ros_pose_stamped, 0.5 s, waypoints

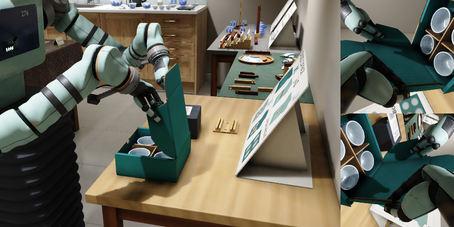R 532 -103 177, 57 -5 -82, 10 100 1, 0, tips 13 27 104, 15 38 104, 5 38 52. L 531 57 176, 56 7 -82, -14 99 -1, 0, tips 12 -28 104, 15 -38 104, 5 -38 53. Base. Camera 781 -904 521, -25 89 -37, 96 26 -1
right_pose: {position: {x: 0.5321, y: -0.1029, z: 0.1773}, orientation: {x: 0.049, y: 0.953, z: -0.009, w: 0.299}}
right_gripper: {position: 0.0000}
right_thumb: {thumb_x: 0.0127, thumb_y: 0.0271, thumb_z: 0.1036}
right_index: {index_x: 0.0152, index_y: 0.0380, index_z: 0.1038}
right_middle: {middle_x: 0.0053, middle_y: 0.0378, middle_z: 0.0524}
left_pose: {position: {x: 0.5309, y: 0.0569, z: 0.1765}, orientation: {x: -0.068, y: 0.952, z: 0.015, w: 0.297}}
left_gripper: {position: 0.0000}
left_thumb: {thumb_x: 0.0121, thumb_y: -0.0277, thumb_z: 0.1040}
left_index: {index_x: 0.0152, index_y: -0.0375, index_z: 0.1037}
left_middle: {middle_x: 0.0054, middle_y: -0.0376, middle_z: 0.0529}
base: {forward: 0.0000, left: 0.0000, turn_left: 0.000}

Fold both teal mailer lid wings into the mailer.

right_pose: {position: {x: 0.5194, y: -0.0958, z: 0.1713}, orientation: {x: 0.185, y: 0.919, z: -0.023, w: 0.347}}
right_thumb: {thumb_x: 0.0182, thumb_y: 0.0554, thumb_z: 0.0895}
right_index: {index_x: 0.0200, index_y: 0.0133, index_z: 0.0874}
right_middle: {middle_x: 0.0053, middle_y: 0.0378, middle_z: 0.0523}
left_pose: {position: {x: 0.5183, y: 0.0481, z: 0.1711}, orientation: {x: -0.219, y: 0.913, z: 0.026, w: 0.342}}
left_thumb: {thumb_x: 0.0188, thumb_y: -0.0588, thumb_z: 0.0880}
left_index: {index_x: 0.0211, index_y: -0.0119, index_z: 0.0865}
left_middle: {middle_x: 0.0054, middle_y: -0.0376, middle_z: 0.0528}
base: {forward: 0.0001, left: 0.0000, turn_left: 0.000}
